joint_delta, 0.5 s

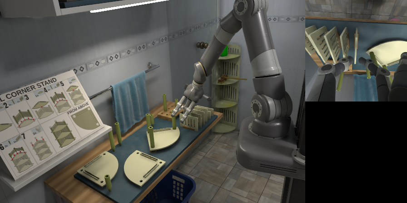R joints 54 19 17 128 5 18 -128, 474 -282 143, 33 -9 -94, 25 97 0, 14, tips 0 -20 176, 30 124 158, 0 18 178, -30 124 157. Torso joints 711. Base. Camera 100 949 802, 40 -82 -42, -91 -40 -9

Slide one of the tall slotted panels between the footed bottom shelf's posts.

R496546497505507442514501t500500500i500501499m500500500r500500500 B500500500
